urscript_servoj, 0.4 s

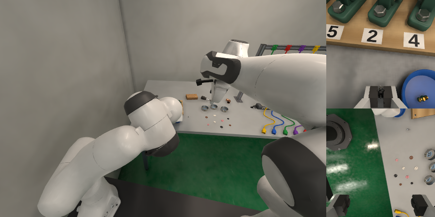R joints -51 -28 65 120 33 68 95, 538 -138 338, 9 12 -99, 99 -7 8, 80. L joints 78 53 -60 121 -59 -9 -62, 639 111 33, 69 16 -71, 23 -97 0, 7. Camera -80 16 725, 76 15 -64, 19 -98 0
servoj([-0.8909, -0.4831, 1.1318, 2.1005, 0.5765, 1.1945, 1.6564]) # right
rq_move(0) # right
servoj([1.3590, 0.9230, -1.0505, 2.1049, -1.0296, -0.1521, -1.0885]) # left
rq_move(234) # left

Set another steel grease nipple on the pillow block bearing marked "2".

servoj([1.3227, 0.8583, -1.0155, 2.1070, -1.0126, -0.1161, -1.0843]) # left
rq_move(240) # left
